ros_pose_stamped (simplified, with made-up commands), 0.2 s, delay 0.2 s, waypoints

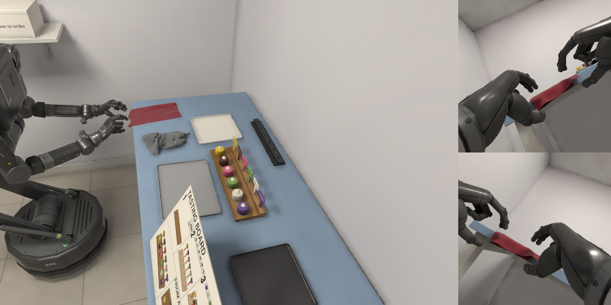R 476 99 819, 82 44 -37, 32 17 93, 53, tips 15 13 125, 23 81 125, 6 81 126, -10 40 66, -21 39 59. L 470 215 811, 87 -33 -36, -34 13 -93, 53, tips 15 -13 124, 24 -81 125, 7 -81 126, -10 -40 66, -21 -40 59. Base. Camera 617 -1258 1770, 24 72 -66, 96 -26 7
right_pose: {position: {x: 0.4756, y: 0.0994, z: 0.8193}, orientation: {x: 0.427, y: 0.707, z: 0.483, w: 0.290}}
right_gripper: {position: 0.0535}
right_thumb: {thumb_x: 0.0147, thumb_y: 0.0126, thumb_z: 0.1247}
right_index: {index_x: 0.0234, index_y: 0.0809, index_z: 0.1254}
right_middle: {middle_x: 0.0062, middle_y: 0.0812, middle_z: 0.1256}
right_ring: {ring_x: -0.0097, ring_y: 0.0403, ring_z: 0.0664}
right_little: {little_x: -0.0210, little_y: 0.0394, little_z: 0.0594}
left_pose: {position: {x: 0.4704, y: 0.2148, z: 0.8114}, orientation: {x: -0.467, y: 0.680, z: -0.465, w: 0.321}}
left_gripper: {position: 0.0533}
left_thumb: {thumb_x: 0.0149, thumb_y: -0.0127, thumb_z: 0.1239}
left_index: {index_x: 0.0235, index_y: -0.0810, index_z: 0.1253}
left_middle: {middle_x: 0.0066, middle_y: -0.0811, middle_z: 0.1255}
left_ring: {ring_x: -0.0096, ring_y: -0.0399, ring_z: 0.0662}
left_little: {little_x: -0.0214, little_y: -0.0396, little_z: 0.0591}
base: {forward: 0.0000, left: 0.0000, turn_left: 0.000}

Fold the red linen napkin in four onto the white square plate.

right_pose: {position: {x: 0.4818, y: 0.1028, z: 0.8187}, orientation: {x: 0.427, y: 0.707, z: 0.483, w: 0.290}}
right_gripper: {position: 0.0536}
right_thumb: {thumb_x: 0.0147, thumb_y: 0.0124, thumb_z: 0.1247}
right_index: {index_x: 0.0234, index_y: 0.0811, index_z: 0.1254}
right_ring: {ring_x: -0.0098, ring_y: 0.0399, ring_z: 0.0659}
right_little: {little_x: -0.0216, little_y: 0.0394, little_z: 0.0588}
left_pose: {position: {x: 0.4757, y: 0.2138, z: 0.8109}, orientation: {x: -0.472, y: 0.679, z: -0.463, w: 0.320}}
left_gripper: {position: 0.0562}
left_thumb: {thumb_x: 0.0149, thumb_y: -0.0107, thumb_z: 0.1249}
left_index: {index_x: 0.0235, index_y: -0.0830, index_z: 0.1253}
left_middle: {middle_x: 0.0066, middle_y: -0.0831, middle_z: 0.1255}
left_ring: {ring_x: -0.0096, ring_y: -0.0399, ring_z: 0.0664}
left_little: {little_x: -0.0209, little_y: -0.0396, little_z: 0.0583}
base: {forward: 0.0003, left: -0.0005, turn_left: 0.000}
